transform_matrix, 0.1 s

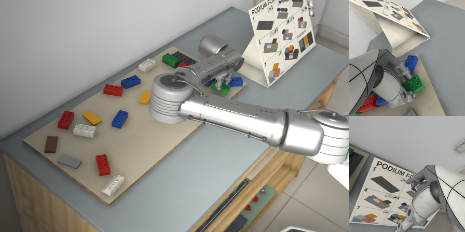R 610 -177 299, 0 0 -100, 100 0 0, 104, tips 9 -10 133, 25 112 135, 7 113 135, -11 113 131. L 610 106 50, 0 0 -100, -46 89 0, 27, tips 15 -29 134, 26 -71 135, 7 -72 135, -11 -44 67. Base. Camera -295 985 979, 60 -45 -66, -54 -84 9
right matrix: 0.000 1.000 -0.003 0.610 1.000 0.000 -0.001 -0.177 -0.001 -0.003 -1.000 0.299; gripper: 0.104; thumb: 0.009 -0.010 0.133; index: 0.025 0.112 0.135; middle: 0.007 0.113 0.135; ring: -0.011 0.113 0.131
left matrix: -0.890 -0.457 0.000 0.610 -0.457 0.890 -0.002 0.106 0.001 -0.002 -1.000 0.050; gripper: 0.027; thumb: 0.015 -0.029 0.134; index: 0.026 -0.071 0.135; middle: 0.007 -0.072 0.135; ring: -0.011 -0.044 0.067
base: 0.000 0.000 0.000

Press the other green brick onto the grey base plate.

right matrix: 0.000 1.000 -0.001 0.610 1.000 0.000 -0.001 -0.177 -0.001 -0.001 -1.000 0.299
left matrix: -0.889 -0.457 -0.001 0.607 -0.457 0.889 -0.002 0.116 0.002 -0.002 -1.000 0.071; gripper: 0.012; thumb: 0.016 -0.043 0.130; index: 0.024 -0.063 0.133; middle: 0.007 -0.064 0.132; ring: -0.011 -0.045 0.064
